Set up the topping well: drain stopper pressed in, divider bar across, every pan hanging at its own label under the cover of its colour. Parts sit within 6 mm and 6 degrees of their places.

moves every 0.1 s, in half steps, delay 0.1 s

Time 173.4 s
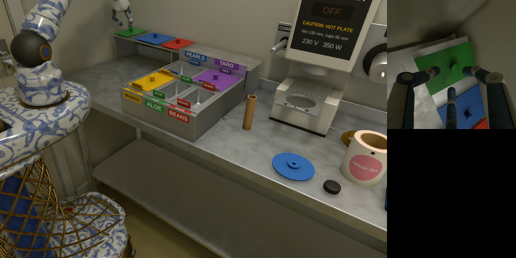C534 R413588632515588545596477514050t500467646i528517646m472516647e390524524

hold
hold
R504510506t500502500i499499500m502499500
R506520514t500505500i497498500m504498500
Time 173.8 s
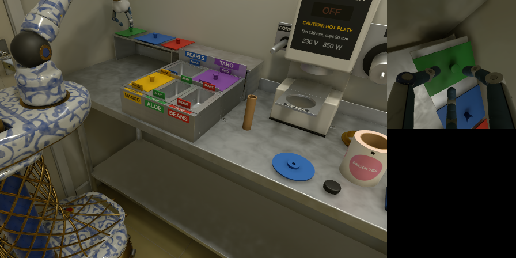C534 R413588632515588545596477514049t500467646i528517646m472516647e390524524

R510530521501502498500
R511532522t500505500i497498500m504498500
R511528519t500505500i497498500m504497500
R507520513t500505500i497498500m504497500
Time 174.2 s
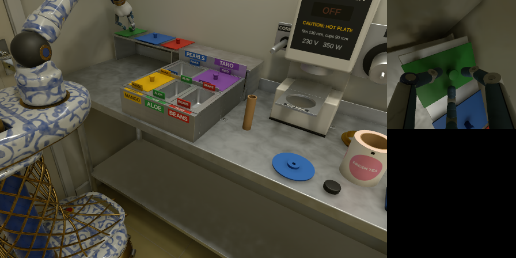C534 R415594636516588545596476513040t500473646i525515646m476514646e391530528

R504510506t500505500i497498500m504497500
Rt500505500i497498500m504498500
R500500500t500505500i497498500m504498500
Rt500505500i497498500m504498500
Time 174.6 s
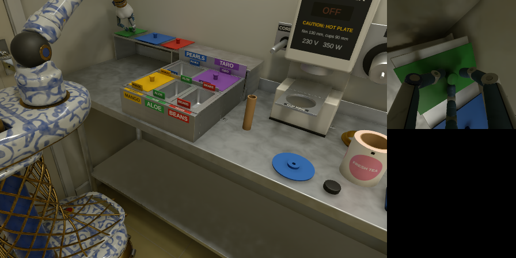C534 R416596638516588545596476513030t500479646i522513646m480511647e391534530

Rt500505500i497498500m504498500
Rt500505500i497498500m504498500
Rt500505500i497498500m504498500
Rt500501500i496498500m504497500
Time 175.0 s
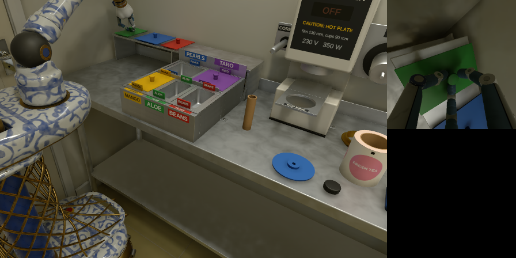C534 R416596638516588545596476513021t500484647i519511646m485509647e391534530

Rt500501500i499500500m501499500
Rt500510495i488493494m512493493
Rt500520489i477486485m523487484
Rt500526483i469482477m531482475
Rm530483476
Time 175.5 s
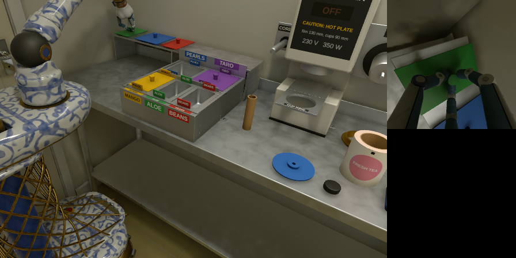C534 R416596638516588545596476513016t500487646i517510646m487507646e391534530

Rt500523485m529483477
R500496500
R498480495t500522486
R497460487
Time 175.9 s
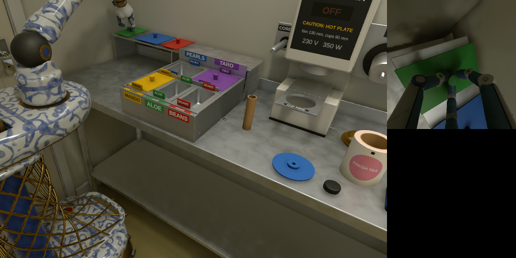C534 R415596638516588545596476513015t500488645i516510645m488508645e391534530

R495440466
R497436445
R513454421
R532480408
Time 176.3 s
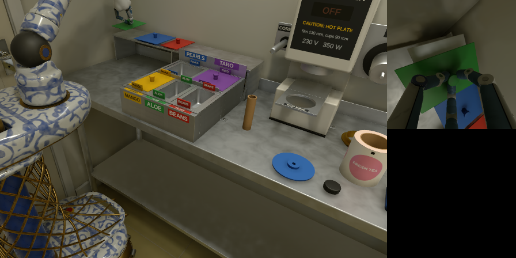C534 R415584629516587546596475513015t500488645i516510645m487507645e391522523

R543496403497500501500
R547502400
R548504399
R547504400497500501500
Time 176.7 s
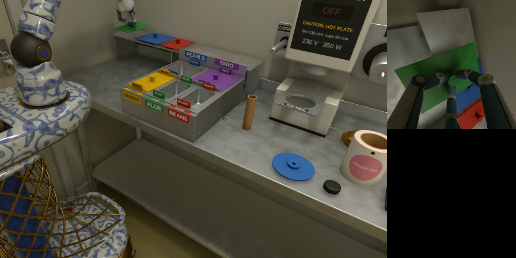C534 R424583608516588546596476513015t500488645i516510645m487507645e393507506

R547504400496500503500
R547504400
R548504399
R547502400496500500500
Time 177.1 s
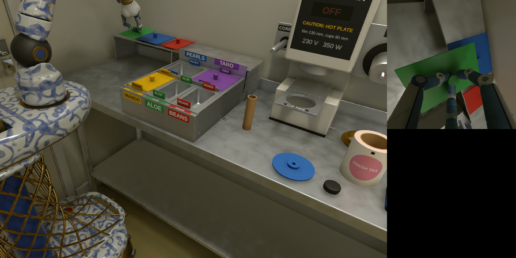C534 R434584586515588545596477513015t500488645i516510645m487507645e395498491

R549502401
R547504400
R548504399497502501500
R547504400
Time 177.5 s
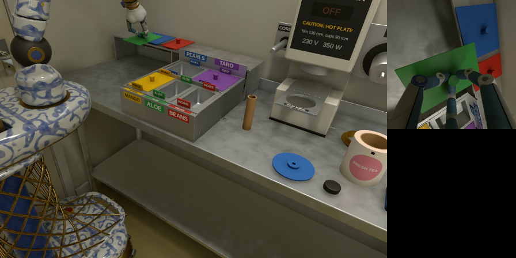C534 R444585564516589543596477513014t500488645i516510645m487507645e394494478

R549504401496500503500
R549502401
R547504400
R547504400
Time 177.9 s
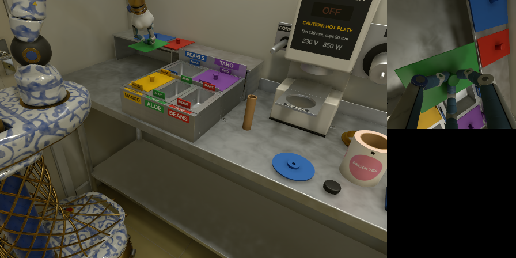C534 R455586543515589542597478513014t500488645i516510645m487507645e393491469

R547504400497500501500
R547504400
R547504400
R547504400497500501500
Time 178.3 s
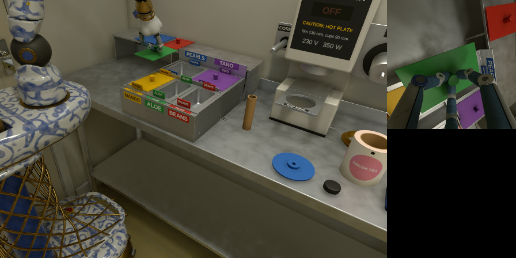C534 R465587521514590542597478514014t500488645i516510645m487507645e392491464

R549504401
R549504401e524506474
R548504399
R547504400496500498500t500522487m530484477
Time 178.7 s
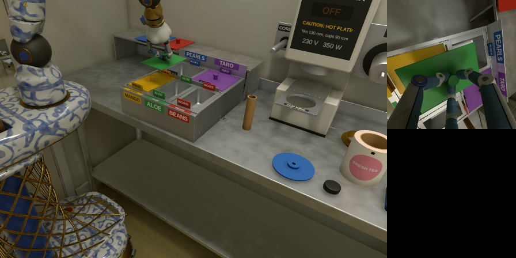C534 R475588500514590541597479514014t500488645i516510645m487507645e396491459

R543512412
R536520426497502501500
R523528451
R509532478
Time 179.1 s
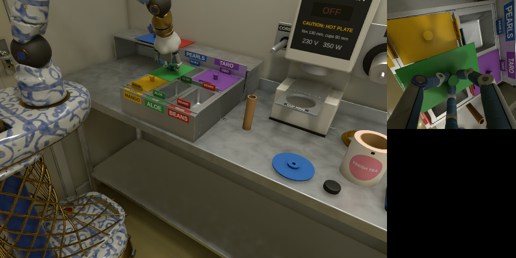C534 R483591482514591539597479514015t500488645i516510645m488508645e403494455

R503522495
hold
hold
hold
R497506501505500496500
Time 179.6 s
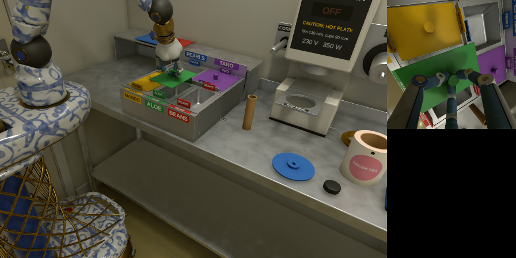C534 R484595480514591539597479514015t500488645i516510645m488508645e406495454

R496512500509500491500
R494514499511500488500
R496514498510500489500
R498518499505502494500
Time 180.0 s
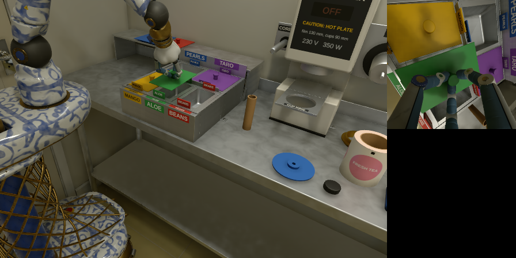C534 R483597480519588544596473513015t500488645i516510645m488508645e406495452

R499520497
R497520496
R496516495
R496516498497500501500
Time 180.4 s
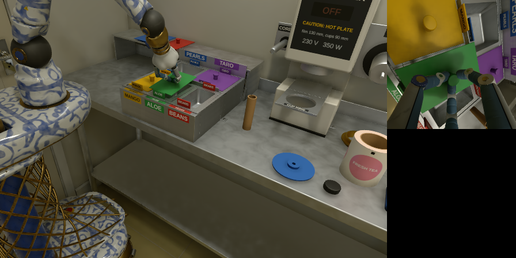C534 R483602480522586546595470511015t500488645i516509645m488508645e407495451

R500516500494500504500
R503518504492500507500
R504518506489500508500
R503514504490500506500
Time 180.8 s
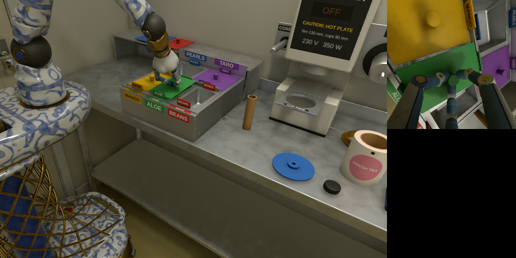C534 R483605480519588543596473512015t500488645i516509645m488508645e410497451

R501510503
R500506500
hold
hold
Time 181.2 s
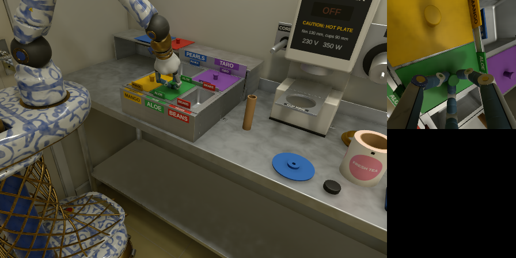C534 R483608480517591539596477513015t500488645i516509645m488508645e412497453

R500502500t500517491i476486485m524487484
Rt500506497i491495496m509495496
Rt500499500i500500501m499500500
Rt500499500i501500500
Rt500498500i501500500m499501500
R500500500t500498500i501501499m498501500
R499482497t500492500i504503499m494503500
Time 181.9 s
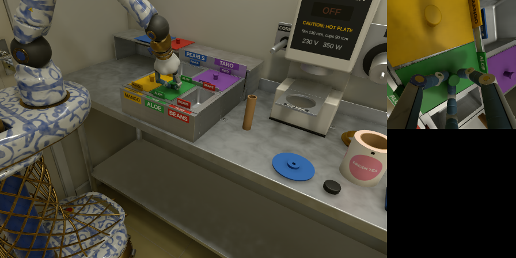C534 R483608480517591539596476513020t500485646i519511646m486509646e412497453

R496462498t500485500i511507500m487507500
R490452515t500484500i512507500m487507500
R484452539499502502500t500489501i508504501
R479466568499504502500i502501501
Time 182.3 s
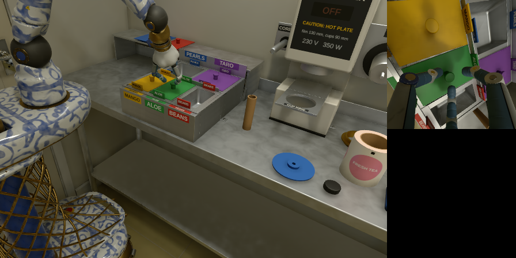C534 R482600482517591539596476513046t500470646i528517646m475515646e407495454

R473480592499504502500
R472486603499504502500
R471486604498506504500
R470486606499506502500
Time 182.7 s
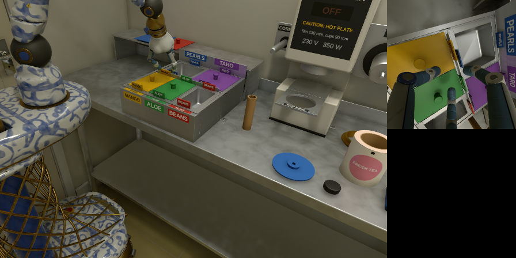C534 R476596502517591537597478510050t500468647i529517647m471517646e401493460

R470484606499506502500
R473484605499506502500
R473486605499506502500
R471486604499504502500
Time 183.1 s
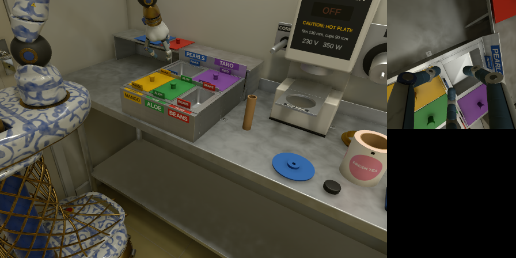C534 R470592524517592535598480506050t500468647i529517647m471517646e399493467

R471486604499506502500
R471486604499506502500
R471486604499506502500
R473486605500506500500
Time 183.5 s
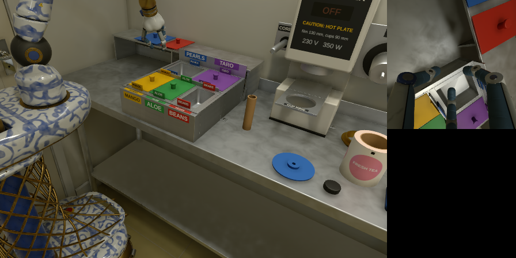C534 R464590547517593533598481502050t500468647i529517647m471517646e400495475

R471486604500506500500
R471486604500506500500
R471486604499506502500
R473486605499504502500
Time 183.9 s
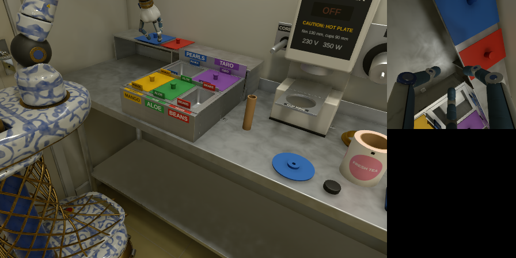C534 R458586570518593531598482498050t500468647i529517647m471517646e401499487

R473486605500504500500
R471486604500506500500
R472488603502506501500
R477496596502504501500
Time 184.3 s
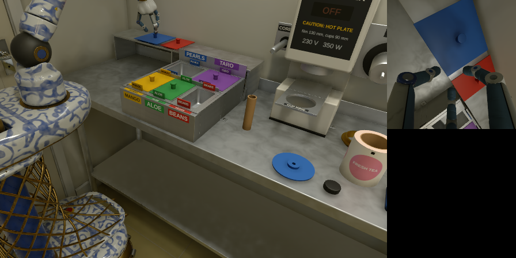C534 R452583593519594529598483494050t500468647i529517647m471517646e402507502

R484506584500504500500
R492518559
R500524531
R503516511
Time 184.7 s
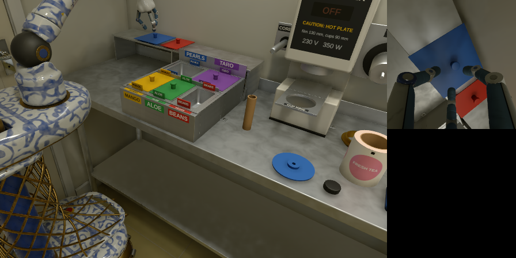C534 R449586608519594528598483491050t500468647i529517647m471517646e402520516

hold
hold
hold
R505510503t500503500i497498500m502499501
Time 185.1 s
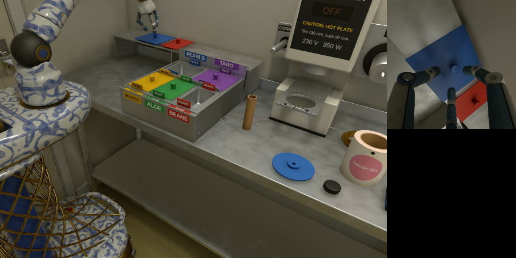C534 R449587609519594528598483491050t500468647i529517647m471517646e403522518

R509522509500502500500t500505500i495497500m504498501
R511532513t500505500m504498500
R512534515502502501500t500505500i495497500m505497500
R511530513t500505500i495497500m505497500
